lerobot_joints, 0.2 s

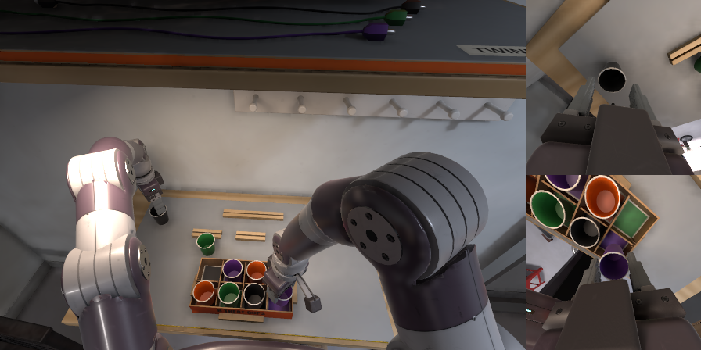R joints -35 8 21 129 4 18 -13, 282 -24 127, 3 5 -100, 70 -71 -1, 48. L joints 23 52 8 65 0 54 -68, 544 397 108, 1 0 -100, -71 -71 -1, 62. Torso joints 708. Base. Camera 25 7 768, 72 4 -70, 6 -100 0
{"right_j1.pos": -35.5, "right_j2.pos": 8.3, "right_j3.pos": 21.0, "right_j4.pos": 129.3, "right_j5.pos": 4.2, "right_j6.pos": 18.2, "right_j7.pos": -13.2, "right_grip.pos": 51, "left_j1.pos": 23.3, "left_j2.pos": 51.7, "left_j3.pos": 8.2, "left_j4.pos": 64.9, "left_j5.pos": 0.3, "left_j6.pos": 54.3, "left_j7.pos": -68.5, "left_grip.pos": 66, "t1.pos": 708.0, "forward.pos": 0.0, "left.pos": 0.0, "turn_left.pos": 0.0}

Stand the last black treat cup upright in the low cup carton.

{"right_j1.pos": -35.5, "right_j2.pos": 8.4, "right_j3.pos": 21.0, "right_j4.pos": 129.3, "right_j5.pos": 4.2, "right_j6.pos": 18.2, "right_j7.pos": -13.1, "right_grip.pos": 50, "left_j1.pos": 23.4, "left_j2.pos": 52.4, "left_j3.pos": 7.9, "left_j4.pos": 64.0, "left_j5.pos": 0.1, "left_j6.pos": 54.4, "left_j7.pos": -68.4, "left_grip.pos": 66, "t1.pos": 708.0, "forward.pos": -0.1, "left.pos": -0.2, "turn_left.pos": 0.0}
